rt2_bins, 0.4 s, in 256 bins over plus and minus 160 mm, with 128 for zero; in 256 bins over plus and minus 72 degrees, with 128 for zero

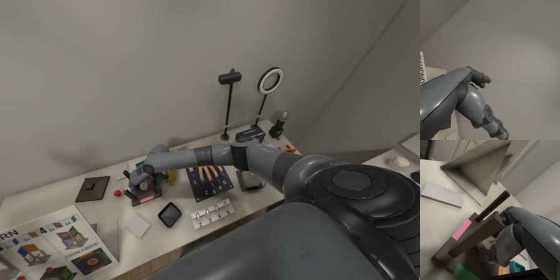R 498 154 841, 6 12 -99, -5 99 11, 32, tips 17 20 124, 26 69 125, 6 70 125, -14 43 56. L 369 432 1306, 84 -53 5, -53 -81 25, 96, tips 17 13 122, 29 -106 123, 6 -107 125, -18 -107 121. Base. Head -23 51. Camera 120 -30 1525, 58 -25 -78, -40 -92 0

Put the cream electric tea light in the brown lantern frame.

0 128 128 128 128 128 128 141 128 123 128 129 134 128 128 134 128 128 127 131 128 128 128 128 128 128 0 128 128 128 128 128 128 128 128 128 128 128 128 128 128 128 128 128
